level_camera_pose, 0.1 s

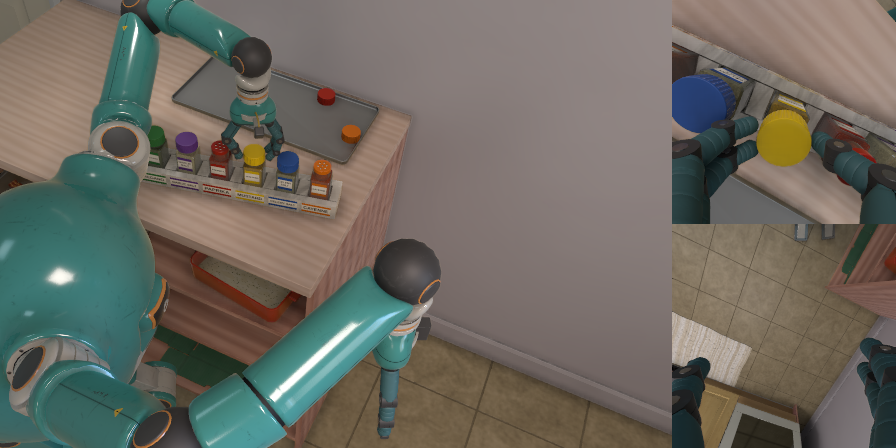R 122 797 419, 0 100 0, -6 0 100, 126, tips 0 -75 146, 12 74 147, -12 74 147. L -94 951 1000, 0 100 1, -98 0 -19, 45, tips 0 32 145, 12 -30 147, -12 -30 146. Base. Camera 1947, 6 76 65, 100 -8 0
R531699355500600500494500600126t500500500i500500500m500500500 L476738500500600501402500481045t500500500i500500500m500500500 B500500500

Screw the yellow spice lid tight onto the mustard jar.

L476738500500600501422500438047t500501500i500499500m500499500
